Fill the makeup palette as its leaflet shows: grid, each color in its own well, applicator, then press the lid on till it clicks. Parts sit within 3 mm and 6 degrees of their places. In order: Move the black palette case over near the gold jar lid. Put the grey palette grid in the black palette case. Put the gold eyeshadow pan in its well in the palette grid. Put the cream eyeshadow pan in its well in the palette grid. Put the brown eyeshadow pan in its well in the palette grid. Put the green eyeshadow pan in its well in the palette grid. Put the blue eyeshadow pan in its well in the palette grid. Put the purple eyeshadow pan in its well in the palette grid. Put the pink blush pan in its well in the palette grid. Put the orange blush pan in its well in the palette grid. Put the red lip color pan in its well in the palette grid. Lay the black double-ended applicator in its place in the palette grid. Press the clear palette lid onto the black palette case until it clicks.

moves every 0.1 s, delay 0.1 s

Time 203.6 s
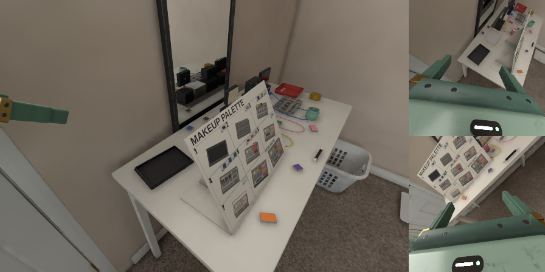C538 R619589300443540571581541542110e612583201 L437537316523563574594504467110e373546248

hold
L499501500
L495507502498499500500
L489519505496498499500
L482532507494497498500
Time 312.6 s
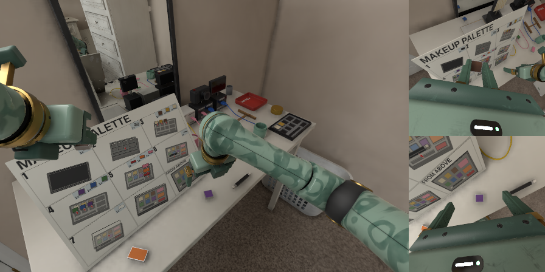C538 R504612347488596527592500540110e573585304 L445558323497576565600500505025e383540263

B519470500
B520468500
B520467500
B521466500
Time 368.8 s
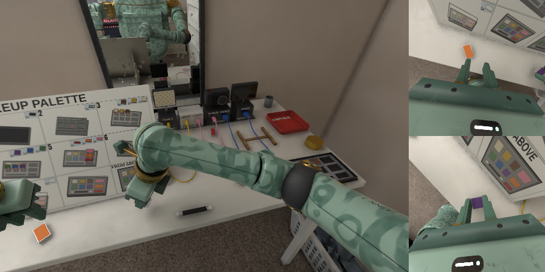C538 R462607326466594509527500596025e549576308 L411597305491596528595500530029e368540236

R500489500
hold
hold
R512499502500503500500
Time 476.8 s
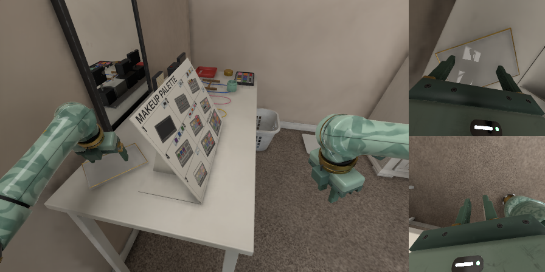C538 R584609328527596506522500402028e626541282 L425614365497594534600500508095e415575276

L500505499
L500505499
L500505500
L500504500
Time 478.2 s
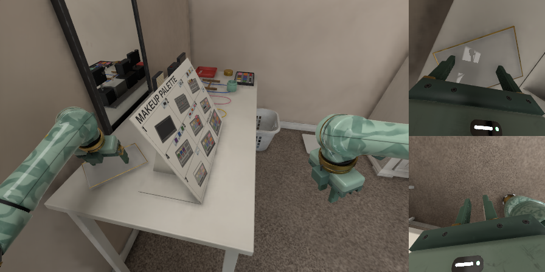C538 R584609328527596506522500402028e626541282 L425617365498594535600500507095e415576275

L498505488499507500500
L497505485499508501500
L497505483499509501500
L497505481499511501500
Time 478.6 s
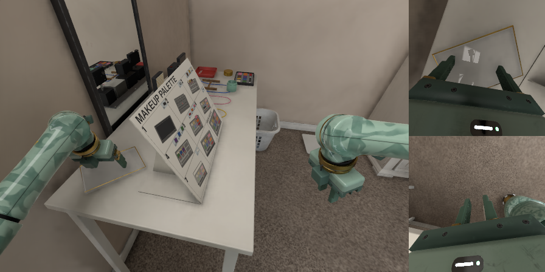C538 R584609328527596506522500402028e626541282 L424617361501594535600499499095e411579271

L498505479499512501500
L499505478498513501500
L499505478498513501500
L499505478499512501500
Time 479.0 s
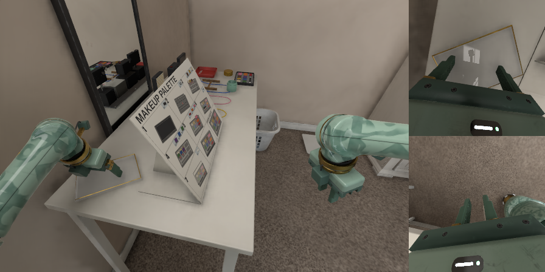C538 R584609328527596506522500402028e626541282 L424617353507593535599499483095e405583265

L500505477499512501500
L501505477498512501500
L502505478498512501500
L502505481499511501500
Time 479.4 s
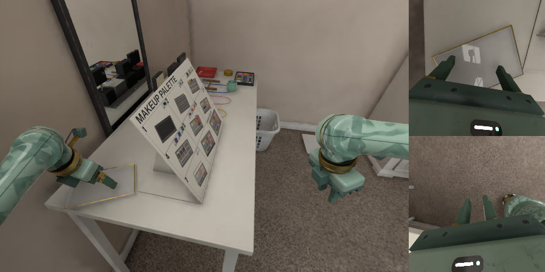C538 R584609328527596506522500402028e626541282 L424617344512593533594499467095e399585258

L502505483499509501500
L502505485499507501500
L502505488499506501500
L501505491499505501500
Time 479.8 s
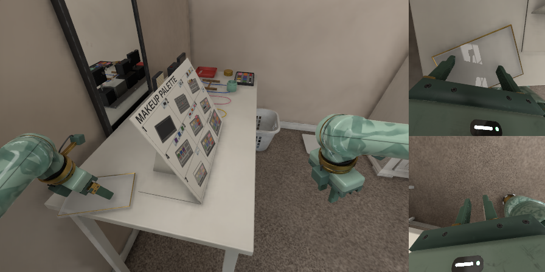C538 R584609328527596506522500402028e626541282 L425617337516593532589500455095e395586254

L501505493499504501500
hold
hold
R498499499500499500472 L500504498
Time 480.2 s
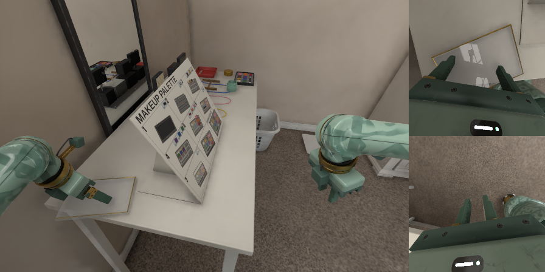C538 R584609328527596506522500402028e626541282 L425617335518593531587499451094e394586252

R489499498500497500500 L500498498
R477498496500493500500 L500491498
R462498493501489500500 L498487499500500501500
R451498490501486500500 L496488499500498501460
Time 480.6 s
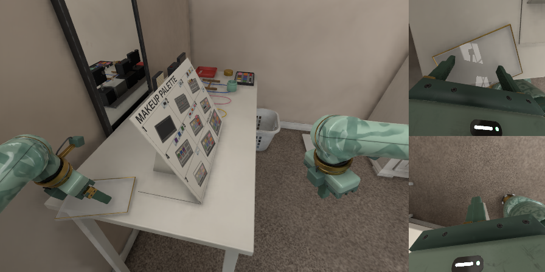C538 R579609327526596508527500404000e624541285 L425615334518594530587500451095e394585252

R444498489501483499500 L494493499500496500460
R441498489500482499500 L493497499500495500460
R441497488500483500500 L491499498500494500460
R441497488501483501500 L490499498500493500460
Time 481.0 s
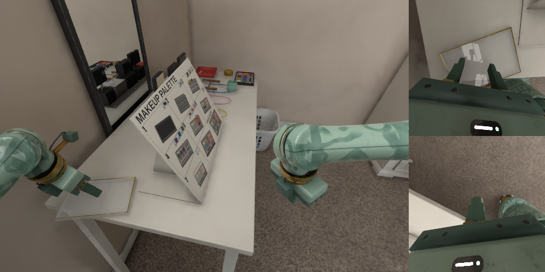C538 R556608323525596515549501413000e611541299 L423612334516594531589500455053e392584252

R441497488501482501500 L489500498500492500477
R441498489500482500500 L488501498500492501500
R441498489500483500500 L488501497500492501500
R440497488501483500500 L488500497500492500500
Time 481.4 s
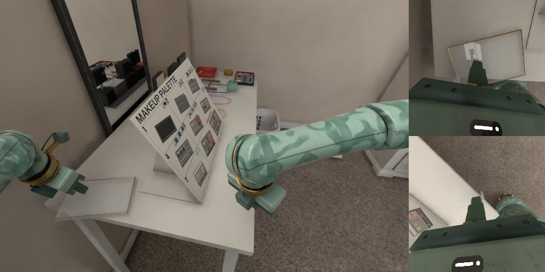C538 R530607319521595522570501428000e589540312 L418612334511594532594500465000e390583251

R440497488501482500500 L489500498500492500500
R440497489501482501500 L489500498500492500500
R440498489500482501500 L489501498500492500500
R440497489500482501500 L488500498500492500500
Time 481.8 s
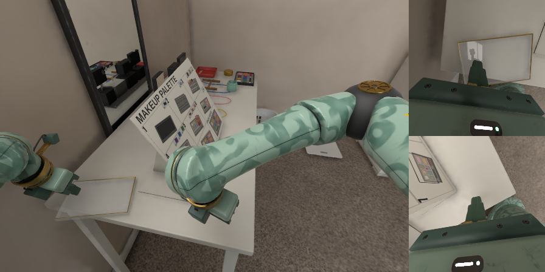C538 R505606314516595528586501449000e564540318 L413613333507594533597501477000e389583249

R440497489501482501500 L488500498500492500500
R440497489501482501500 L489500498500492501500
R439497489501482500500e452513486 L489501497500492501500
R440498490501482500500 L489501497500492500500
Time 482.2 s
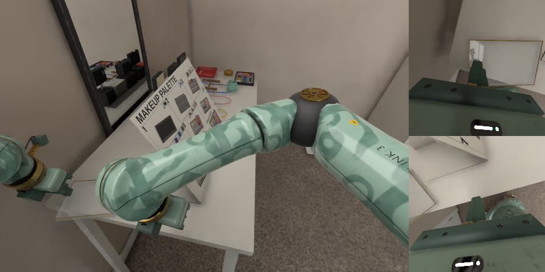C538 R479605310508595531596501473000e541542316 L408613332503594534599501489000e387582247

R442499497501480501500 L488500498500492500500
R446501507501479501500 L489501498500492500500
R462505520501485501500 L491500498500493500500
R478508531501492501500 L492500498500495501500e500502499
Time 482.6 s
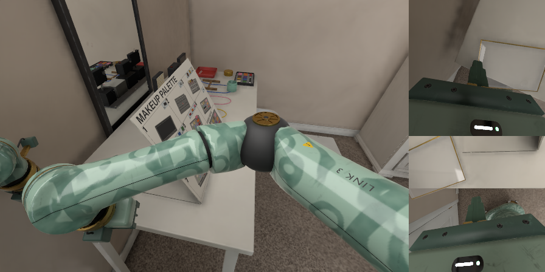C538 R454605309500594533600499502000e523550308 L403614332499594534600501501000e386582246

R493509538 L494500499500496501500
R503509540 L497500499500497500500
R508508541
R510509539
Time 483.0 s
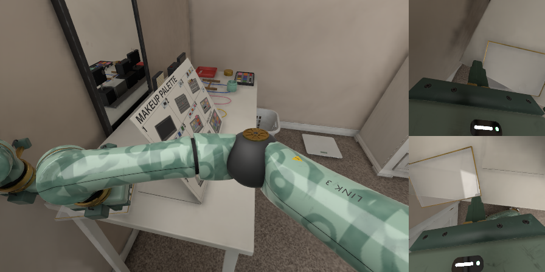C538 R449608323498594534600499509000e522555306 L401614331496594533600501507000e386582245

R510507533
R508505524
R505503513
hold
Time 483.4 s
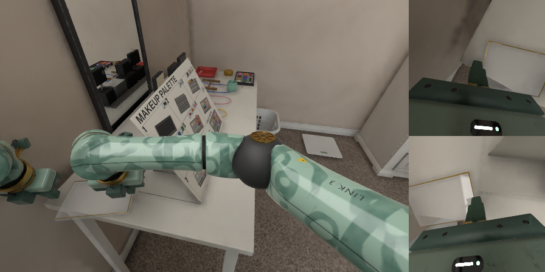C538 R452611336498594534600499509000e525557307 L400614331496594533600501508000e386582245

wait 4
R500499500
hold
hold
hold
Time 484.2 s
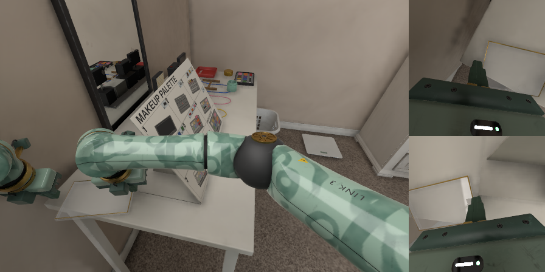C538 R453611337497594534600499509000e525557308 L401614331496594533600501508000e386582245

R503506501499501501500 L500505500
R505512503 L500510500501500499500
R503514502 L502511500
R500511500 L502509499
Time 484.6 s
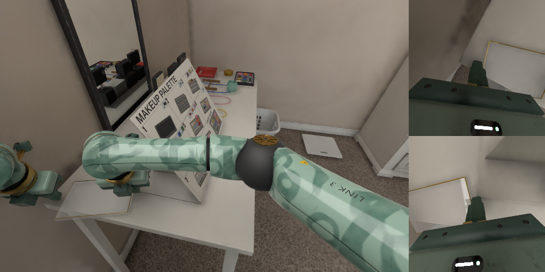C538 R454615338497594534600500508000e526559308 L400617331497594534600500508000e386583245

R499506499 L501505499
hold
L501500500
R500499499
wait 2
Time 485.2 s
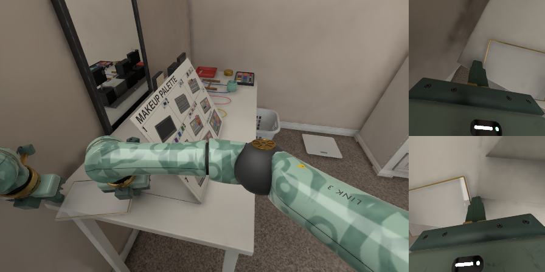C538 R453617338497594534600500508000e526561307 L401619331497594534600500508000e387584244

R499499499 L501499500
R496500499 L504499500
R494500499 L507499500
R493500499 L507499501
R492499498 L509499501
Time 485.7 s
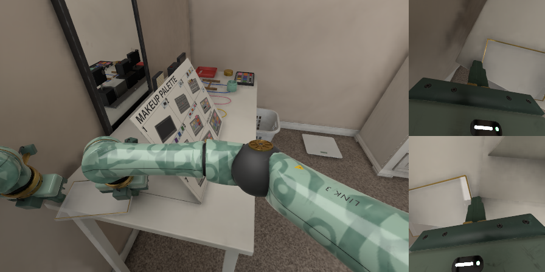C538 R452617338497594534600500508000e524561306 L402619331497594534600501508000e387585244

R492499497 L511499501
R492498496 L511498501
R492496496 L511497501500501497500
R492492496 L511493501
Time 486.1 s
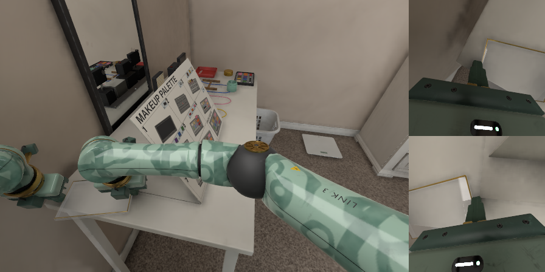C538 R452617339499594534600498507000e523560305 L402618332494594534600503509000e388584245

R492487495 L512489501
R492484495 L512486500
R492482495 L512484500
R492485495 L512487501
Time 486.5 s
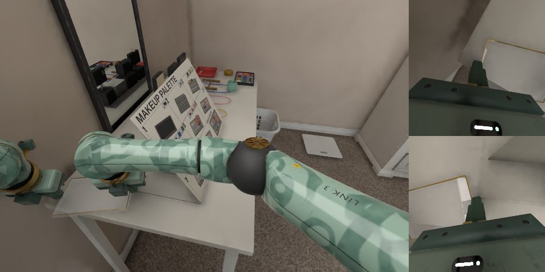C538 R452614339500594534600497507000e523558306 L402614332493594534599503510000e387583246

R492491495 L512493501
hold
hold
hold
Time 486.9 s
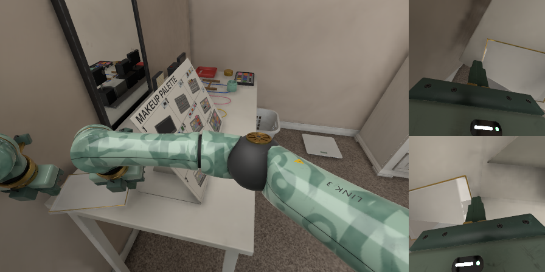C538 R452610339500594534600497507000e523557306 L402611332493594533599504510000e386581247

B499499502
B495494508
B490487518
B486480527
B481474536
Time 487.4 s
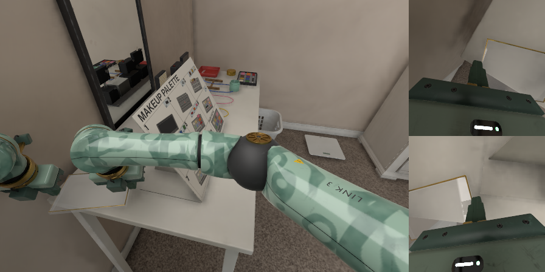C538 R452610339500594534600497507000e523556306 L402611332493594533599504510000e387581247

R492498495 B477468544
B473463552
B470458558
B467454563
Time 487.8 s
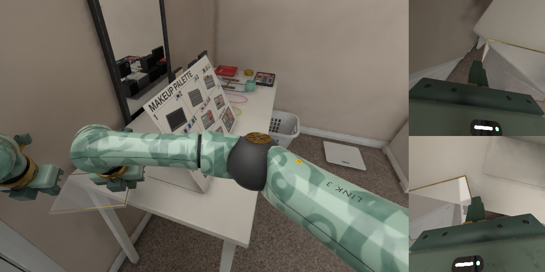C538 R452610339500594534600497507000e523556306 L402611332493594533599504510000e386581247

B465450567
B464448570
B463447572
B463447572
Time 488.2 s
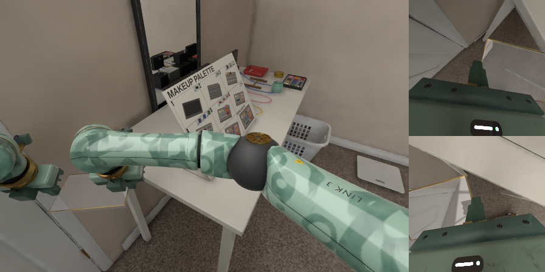C538 R452610339500594534600497507000e523557306 L402611332493594533599504510000e386581247

B464448571
B465449569
B467452565
B469456560
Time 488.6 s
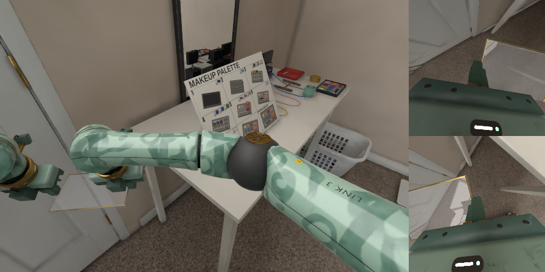C538 R452610339500594534600497507000e523557306 L402611332493594534599504510000e386581247

B471460555
B475465547
B479471539
B484478531
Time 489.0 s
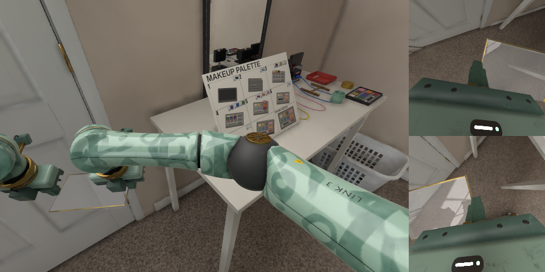C538 R452610339500594534600497507000e522557307 L402611332493594534599504510000e386581247

B489485522
B493492512
hold
hold
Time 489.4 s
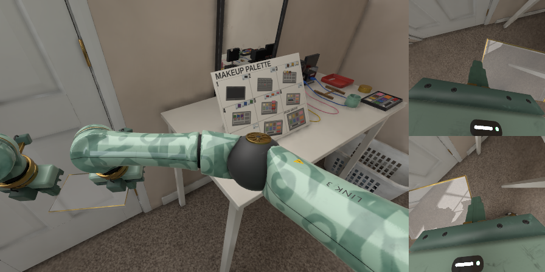C538 R452610339500594534600497507000e522557306 L402611332493594534599504510000e386581247

hold
hold
hold
hold
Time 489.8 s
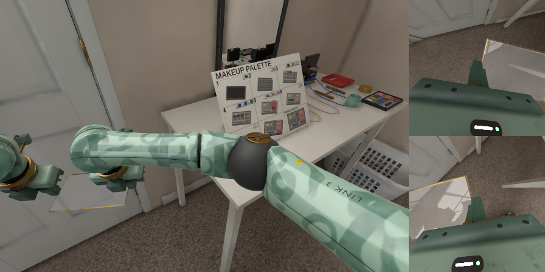C538 R452610339500594534600497507000e523557306 L402611332493594533599504510000e386581247

R499496494 L519498500
R508494493500498504500 L529496498501501496500
R517492493499497504500 L539493495501500496500
R524490492499497503500 L545492494
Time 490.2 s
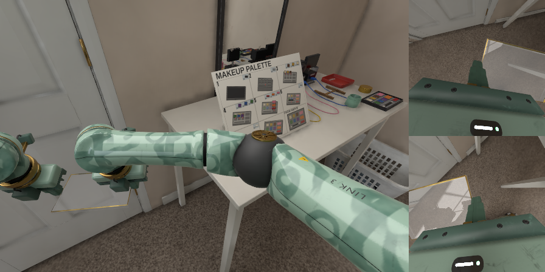C538 R455609338500594535600498507000e527556308 L405610331493594534599504510000e387581247

R528489491499497503500 L549490494500500496500
R531488491498497503500 L552490493500500496500
R533487491498497503500 L554490493500500495500
R532488491498497503500 L554490493501500495500
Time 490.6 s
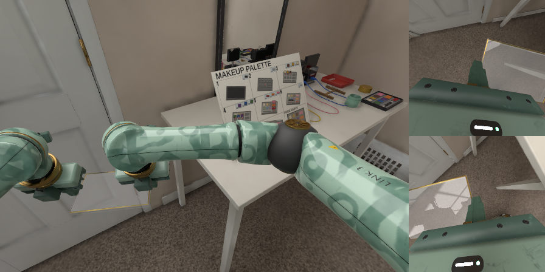C538 R470606336499594535599497510000e542555314 L420607328491594533599504513000e389580252

R532489492498496503500 L553490492501500495500e516499519
R532488491 L554489491500500495500e517498521
R532488491498497503500 L554489492500500495500
R532488492498496503500 L553489492501500496500
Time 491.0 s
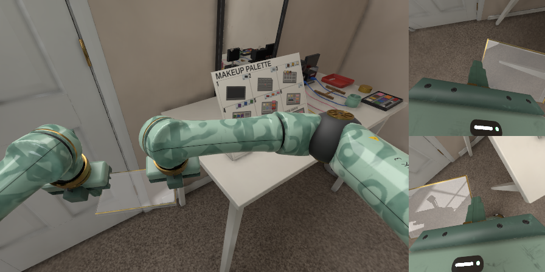C538 R487602334498594535599497514000e560552317 L437603325491594533599504517000e394578260

R531488491 L553489491501500496500
R532489490498497504500 L554489490501499495500
R531489491498496504500 L554489491
R530489491497496503500 L553489491500500495500e528488523
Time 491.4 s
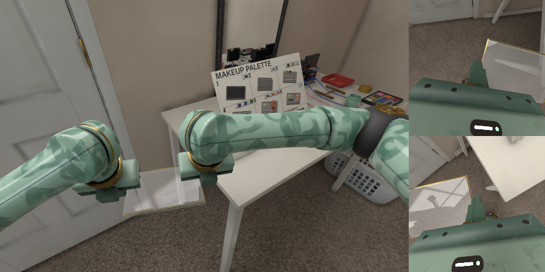C538 R504597332497593535599497517000e578549315 L455599321490594533598504520000e401571270

R526489491497497503500 L548489492500500496500e528489520
R520490492498497503500 L542490492501500496500
R512493492 L534492494
R505496492498498504500 L526494496501501495500
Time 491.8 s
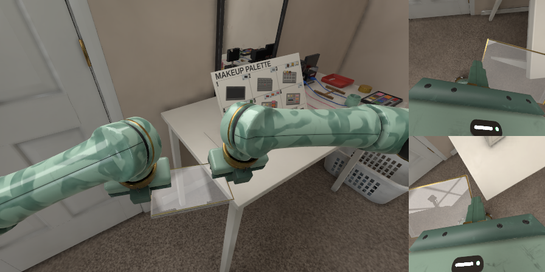C538 R519594331496594535598497520000e593547310 L470595318488594532597504523000e411565279

R497498493 L519497497
R493498495498498504500
hold
hold
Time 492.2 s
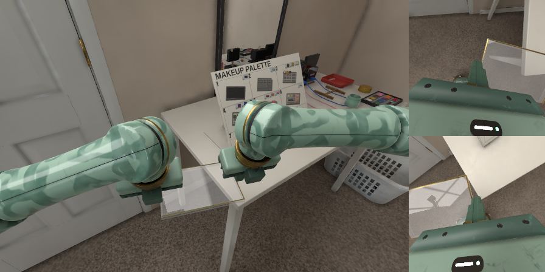C538 R523593331496594535598497520000e597547308 L474594317489594532597504524000e414563280

hold
L510497499 B500498501
R489499494 B500494501
R490499494 L511498499 B501491502
B501487502
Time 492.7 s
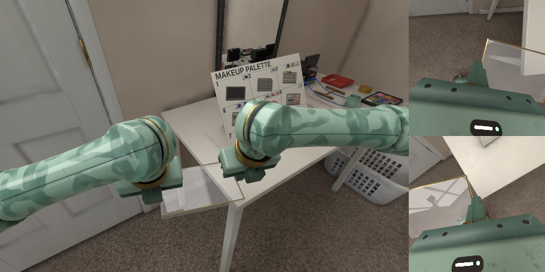C538 R523593331496594535598496520000e597547309 L474594318489594532597503523000e414562281

B502483502
B502480503
B503477504
B503473504
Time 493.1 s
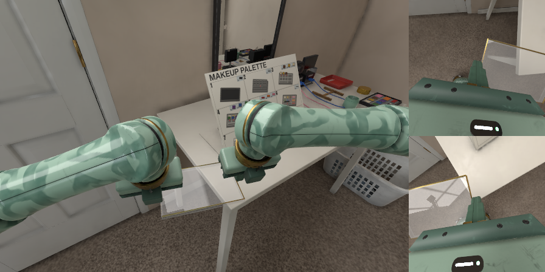C538 R523593330496594535598496520000e597547308 L474594317489594532597503523000e413562280

B503469505
B504465505
B505462506
B505459506
